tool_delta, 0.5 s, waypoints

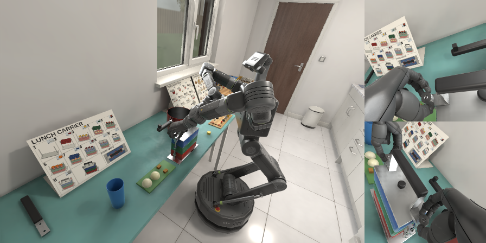R 137 571 964, -3 98 -17, -100 -4 -4, 16, tips 14 31 123, 23 62 124, 5 63 124, -10 40 63, -21 39 56. L 15 574 784, 1 98 17, 98 3 -21, 16, tips 17 -32 123, 24 -63 124, 5 -63 124, -10 -40 63, -21 -39 57. Base. Camera 764, 4 51 86, 100 -9 0

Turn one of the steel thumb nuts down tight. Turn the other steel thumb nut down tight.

R501501499494499537486t503519494i499494499m500491497r500501495l500501497 L501497500494501537485t498486495i499506499m501508498r500500495l500499496 B500499500
